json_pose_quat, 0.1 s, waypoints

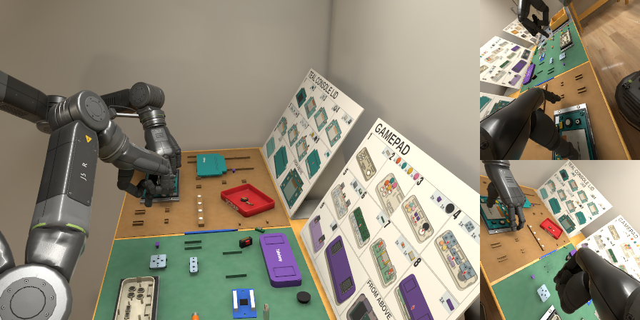R 376 -148 131, 0 0 -100, 98 22 0, 0, tips 21 44 80, 17 47 124, 6 43 74, -10 40 66, -22 38 60. L 443 106 43, 0 0 -100, -9 100 0, 96, tips 15 12 123, 23 -103 125, 6 -106 125, -10 -40 66, -22 -39 59. Base. Camera 279 -889 538, 33 85 -41, 93 -36 -1
{"right": {"position": [0.376, -0.148, 0.131], "rotation": [0.001, -0.626, -0.780, 0.000], "gripper": 0.000, "thumb": [0.021, 0.044, 0.080], "index": [0.017, 0.047, 0.124], "middle": [0.006, 0.043, 0.074], "ring": [-0.010, 0.040, 0.066], "little": [-0.022, 0.038, 0.060]}, "left": {"position": [0.443, 0.106, 0.043], "rotation": [0.000, 0.046, -0.999, 0.000], "gripper": 0.096, "thumb": [0.015, 0.012, 0.123], "index": [0.023, -0.103, 0.125], "middle": [0.006, -0.106, 0.125], "ring": [-0.010, -0.040, 0.066], "little": [-0.022, -0.039, 0.059]}, "base": [0.000, 0.000, 0.000]}

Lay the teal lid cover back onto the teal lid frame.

{"right": {"thumb": [0.022, 0.045, 0.080], "index": [0.018, 0.047, 0.124], "middle": [0.007, 0.043, 0.074]}, "left": {"position": [0.446, 0.107, 0.047], "rotation": [0.000, 0.052, -0.999, 0.003], "thumb": [0.015, 0.011, 0.123], "index": [0.024, -0.104, 0.125], "middle": [0.006, -0.105, 0.125], "ring": [-0.010, -0.040, 0.065], "little": [-0.021, -0.039, 0.059]}}
